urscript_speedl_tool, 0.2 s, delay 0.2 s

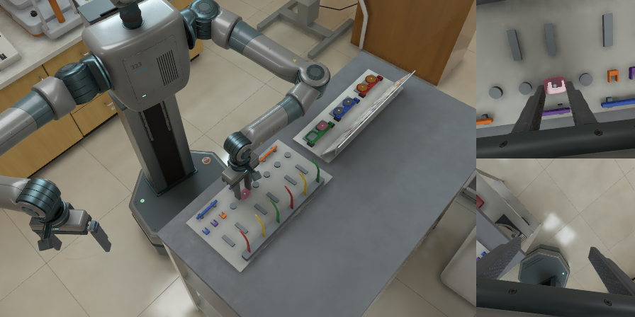R -491 1051 479, 0 100 0, -100 0 6, 128. L -69 1288 775, 0 100 0, -70 -1 -72, 40. Base. Camera 1316, -5 81 58, 100 7 0

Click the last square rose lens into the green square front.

speedl(in_tool([0.000, 0.000, 0.000, 0.00, 0.00, 0.00]), a=5) # right
rq_move(0) # right
speedl(in_tool([-0.003, -0.004, -0.055, 0.00, 0.00, 0.00]), a=5) # left
rq_move(186) # left
set_base([0.000, 0.000, 0.00])
